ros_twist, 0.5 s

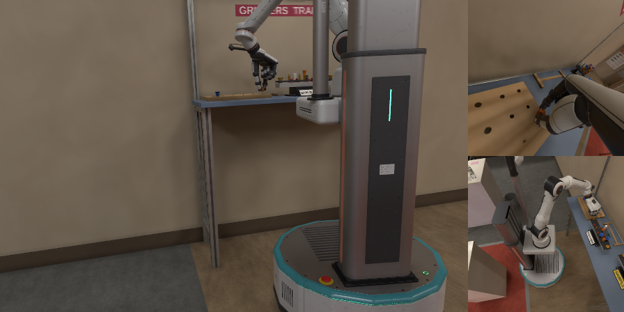R 556 267 907, 3 -4 -100, 65 -75 5, 0, tips 31 51 177, 31 85 180, 8 57 91, -14 54 84, -30 53 77. Base. Camera -1214 513 934, 98 -4 -21, -5 -100 -5

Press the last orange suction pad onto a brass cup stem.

twist: {linear: {x: -0.005, y: -0.079, z: 0.157}, angular: {x: 0.02, y: 0.01, z: 0.23}}
gripper: {position: 0.000}
thumb: {thumb_x: 0.000, thumb_y: 0.000, thumb_z: 0.000}
index: {index_x: 0.000, index_y: 0.000, index_z: 0.000}
middle: {middle_x: 0.000, middle_y: 0.000, middle_z: 0.000}
ring: {ring_x: 0.000, ring_y: 0.000, ring_z: 0.000}
little: {little_x: 0.000, little_y: 0.000, little_z: 0.000}
cmd_vel: {linear: {x: 0.000, y: 0.000}, angular: {z: 0.000}}
